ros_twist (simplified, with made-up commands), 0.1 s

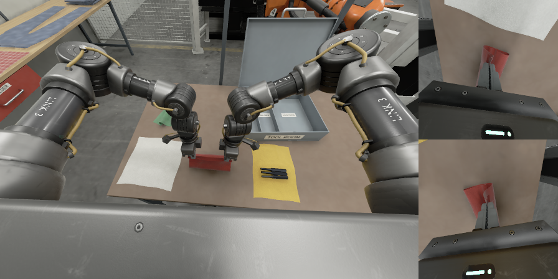R 386 -65 914, -12 6 -99, -99 4 12, 2. L 394 85 914, -12 -4 -99, 99 -4 -12, 2. Base. Head 2 58. Camera 119 3 1492, 53 2 -85, 4 -100 0

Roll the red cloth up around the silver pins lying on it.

right_twist: {linear: {x: 0.122, y: -0.007, z: 0.003}, angular: {x: 0.03, y: 0.12, z: 0.01}}
right_gripper: {position: 0.000}
left_twist: {linear: {x: 0.120, y: -0.008, z: 0.006}, angular: {x: 0.01, y: 0.14, z: 0.00}}
left_gripper: {position: 0.002}
cmd_vel: {linear: {x: 0.000, y: 0.000}, angular: {z: 0.00}}
head: {pan: 0.00, tilt: 0.00}
